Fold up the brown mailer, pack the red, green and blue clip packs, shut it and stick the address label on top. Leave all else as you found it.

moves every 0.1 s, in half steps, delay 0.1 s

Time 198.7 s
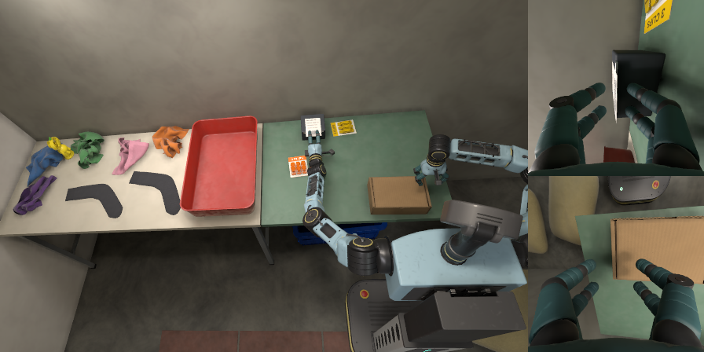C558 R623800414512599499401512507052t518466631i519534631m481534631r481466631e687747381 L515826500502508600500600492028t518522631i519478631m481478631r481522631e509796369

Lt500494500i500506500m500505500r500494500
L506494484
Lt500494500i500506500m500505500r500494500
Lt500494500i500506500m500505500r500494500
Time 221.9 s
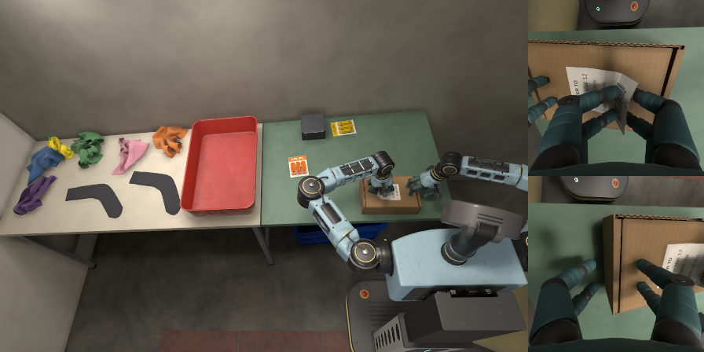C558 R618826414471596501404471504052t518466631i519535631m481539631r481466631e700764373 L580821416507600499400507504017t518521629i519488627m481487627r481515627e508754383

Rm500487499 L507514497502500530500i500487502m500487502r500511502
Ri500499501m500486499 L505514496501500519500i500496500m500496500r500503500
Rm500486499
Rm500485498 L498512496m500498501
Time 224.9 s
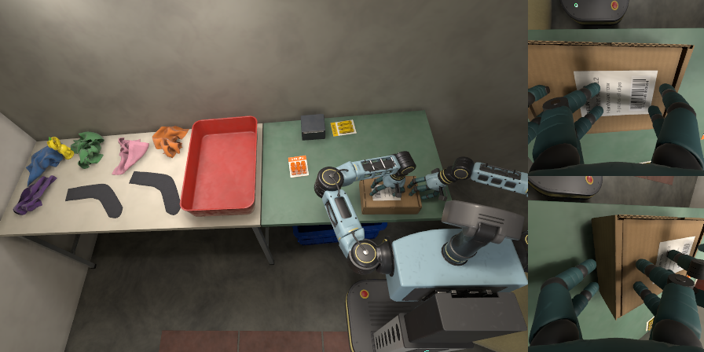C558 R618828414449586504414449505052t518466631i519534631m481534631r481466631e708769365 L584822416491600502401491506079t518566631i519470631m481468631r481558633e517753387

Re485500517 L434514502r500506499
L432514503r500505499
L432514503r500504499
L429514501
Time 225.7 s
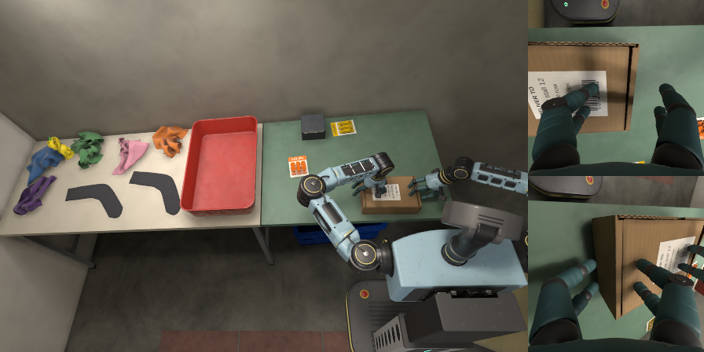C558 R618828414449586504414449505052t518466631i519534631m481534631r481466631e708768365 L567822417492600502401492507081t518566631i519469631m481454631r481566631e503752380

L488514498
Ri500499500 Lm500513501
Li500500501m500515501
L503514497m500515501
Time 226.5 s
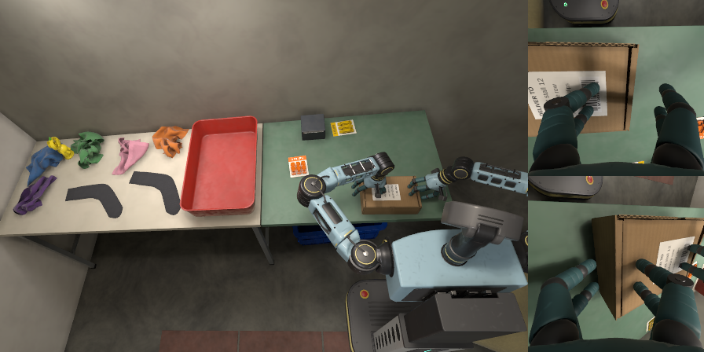C558 R618828414449586504414449505052t518466631i519534631m481533631r481466631e708768365 L570822416491600502401491506079t518566631i519471632m481465631r481566631e507752382

L562514493i500502500m500485501
L566512492i500504499m500478501
Rm500492499 L566512492e570508527
L566512492e571504525
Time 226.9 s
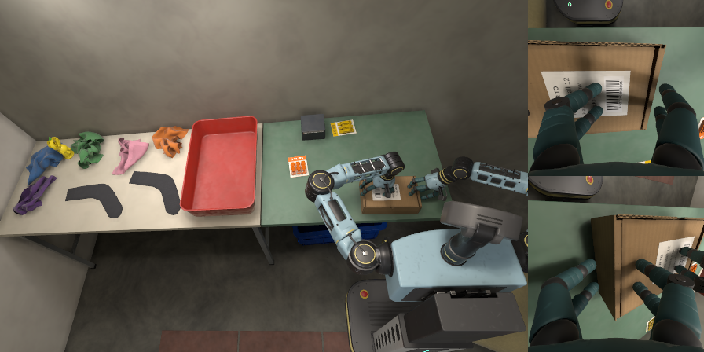C558 R618828414449586504414449505051t518466631i519534630m481533631r481466631e708768365 L580822416490599501401490506074t518566631i519475631m481471630r481566631e515753386

Ri500501501m500493500 L564512493e568510522
L555512492e562510518
Le544512512
hold
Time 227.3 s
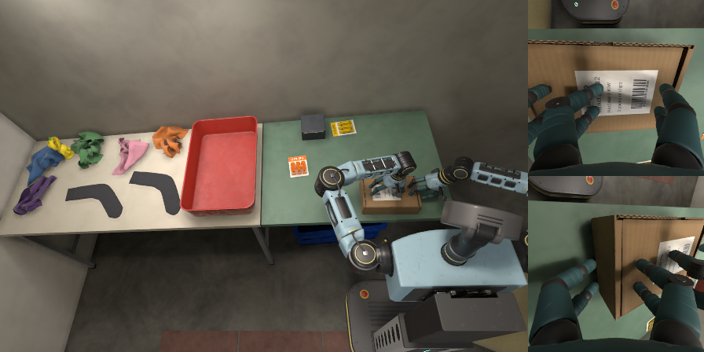C558 R618828414449586504414449505052t518466631i519534631m481533631r481466631e708768365 L589822415490599502401490505074t518566631i519476630m481468630r481566631e523752389

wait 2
Rm500493500
hold
Ri500499500
R501502497t500494500i500505500m500499500r500494500 L500508496t500494500i500481501m500490501r500494500
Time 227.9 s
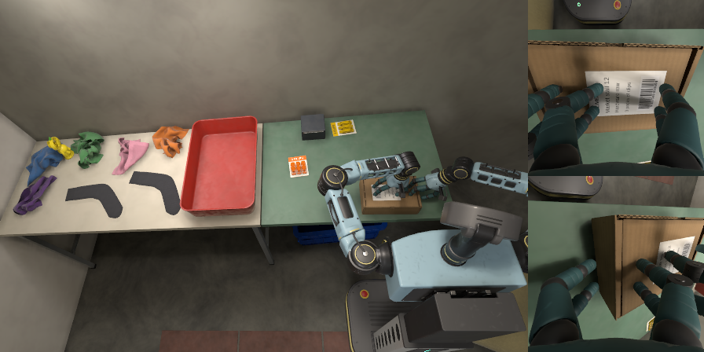C558 R618828414449586504414449505052t518466631i519534631m481534631r481466631e708769365 L590822415490600502401490505074t518566631i519476630m481468631r481566631e523752389

R506472498t500491500i500510499m500504500r500491500 L490478498497502497500t500488500r500488500
R511438495498500496500i500511499m500506500 L474444496497502493500t500489500r500489500
R519406488498500490500i500506500m500507500 L440426492499500487500t500489500m500493500r500489500
R523390473498498479500i500501500m500506500e495446513 L406428487499500483500t500489500r500489500
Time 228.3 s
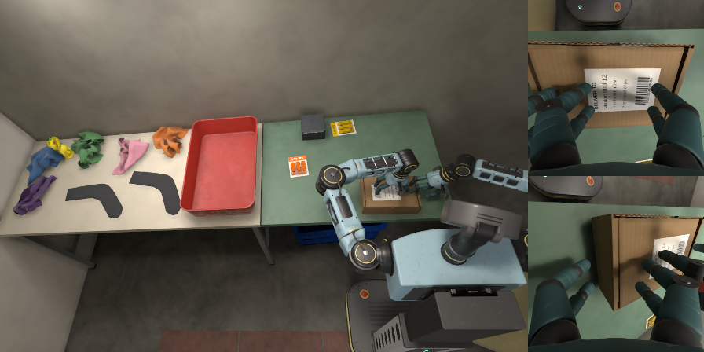C558 R620820414451587503413451506070t518458631i519544631m481539631r481458631e709766364 L587816415494600501400494506078t518552631i519458631m481459632r481553632e518750387

R530390462498498468500m500504500e488440518 L378444484498500479500t500491500r500489500
R533392454498498460500 L363456483497500477500t500496500i500510499m500510499
R538396450496500454500 L356462482497500477500t500498500i500500499m500499500r500498500
R538402450496500454500 L353464481497500477500t500493500i500509500m500508500r500491500
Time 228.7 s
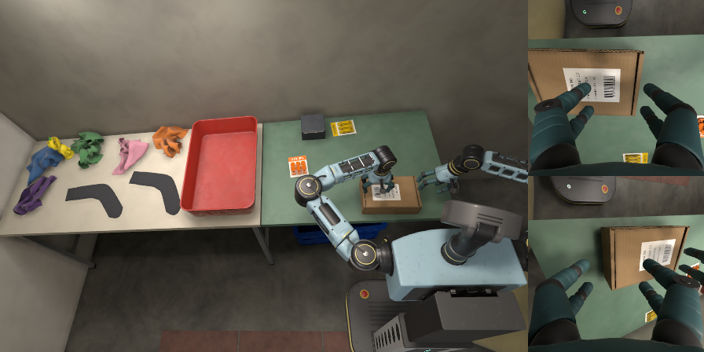C558 R626801407471596502405471506070t518457631i519543631m481542631r481457631e709756365 L564806413507600500400507506066t518544631i519461631m481461631r481544632e496749374

R530428462496500465500 L353464479499500477500t500499499i500495500m500495500r500499499
R516460476498500479500 L353464479498500475500t500501500
L353464481498500475500
L360466482497500477500t500501500
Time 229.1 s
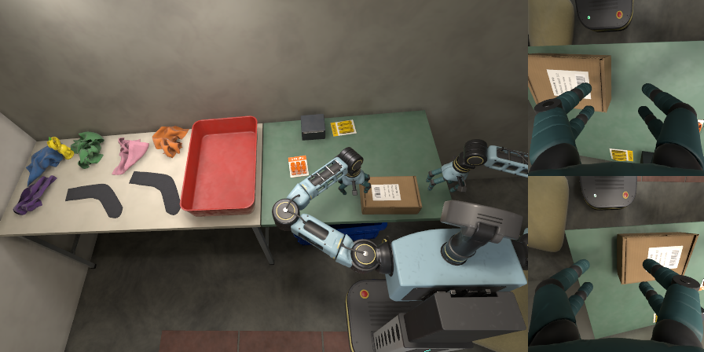C558 R629794403482598501402482506070t518457631i519543631m481542631r481457631e708750366 L544801411519598499402519506069t518543631i519458631m481458631r481542631e479752354

L399476486498500486500i500499500r500501500
L442488490499500492500
hold
L494500496
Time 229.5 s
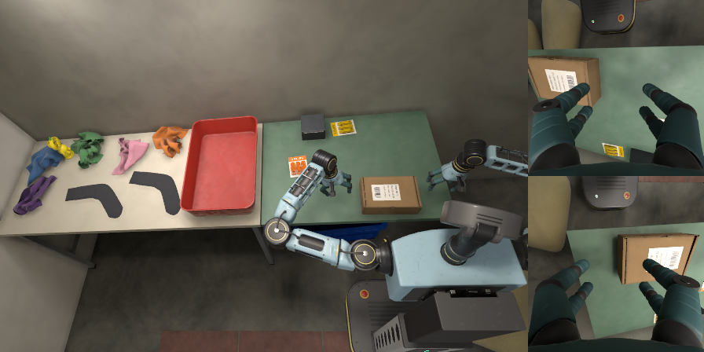C558 R629794403483598501402483506070t518457631i519543631m481542631r481457631e707750366 L532797409526596499404526506070t518543631i519457631m481457631r481543631e474754343

hold
hold
hold
hold
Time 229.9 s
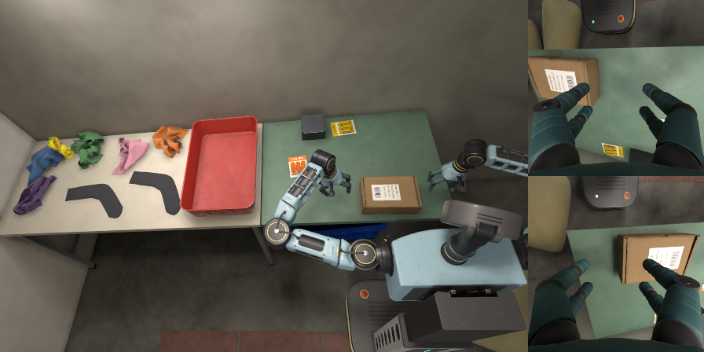C558 R629794403483598501402483506070t518457631i519543631m481542631r481457631e707750366 L532797409526597498404526506070t518543631i519457631m481457631r481543631e474754343

hold
L500500496
hold
hold
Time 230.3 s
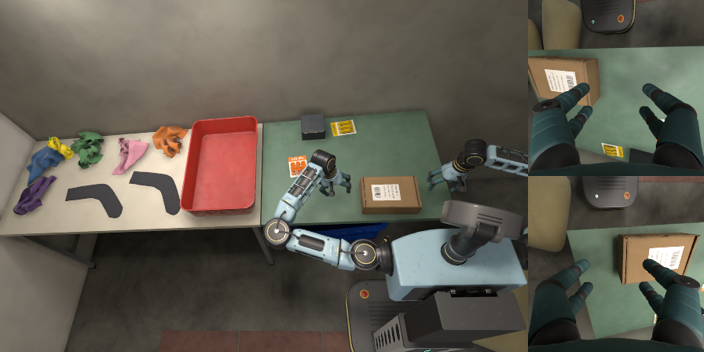C558 R629794403483598501402483506070t518457631i519543631m481542631r481457631e707750366 L532797409526597498404526506070t518543631i519457631m481457631r481543631e474754343

done
